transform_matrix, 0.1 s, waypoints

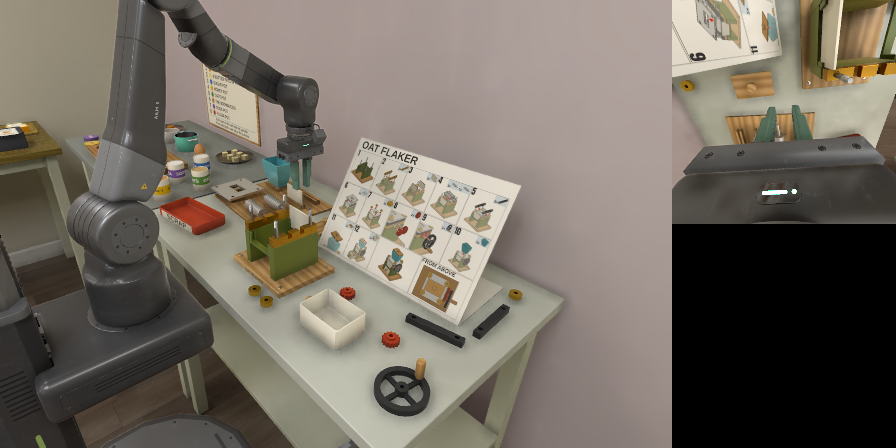R 514 36 1015, 0 -1 -100, -100 1 0, 22. Base. Camera -84 -776 1431, 59 66 -47, 76 -66 2
matrix: -0.014 -1.000 -0.002 0.514 -1.000 0.014 -0.010 0.036 0.010 0.002 -1.000 1.015; gripper: 0.022
base: 0.000 0.000 0.000

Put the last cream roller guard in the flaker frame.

matrix: 0.004 -1.000 0.001 0.525 -1.000 -0.004 -0.007 0.060 0.007 -0.001 -1.000 1.016
